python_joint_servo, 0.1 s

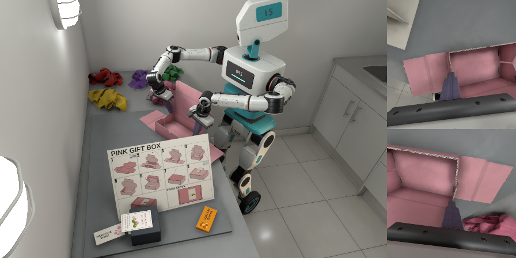R joints 96 27 -96 66 113 -105 32, 478 -179 976, -38 5 -92, 13 -98 -11, 0. L joints 107 26 -109 91 109 -69 68, 495 66 964, 4 -18 -98, 14 -97 18, 0. Torso joints 365. Base. Camera 1261 908 1932, -52 -58 -63, -78 63 6
right.servo_j([1.669, 0.476, -1.670, 1.159, 1.970, -1.827, 0.559])
right.gripper.move(0.000)
left.servo_j([1.872, 0.455, -1.900, 1.587, 1.897, -1.203, 1.190])
left.gripper.move(0.000)
torso.move(0.365)
base.move(0.000, 0.000, 0.000)

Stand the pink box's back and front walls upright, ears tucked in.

right.servo_j([1.666, 0.475, -1.678, 1.168, 1.955, -1.814, 0.566])
left.servo_j([1.852, 0.443, -1.907, 1.569, 1.904, -1.206, 1.178])
torso.move(0.364)
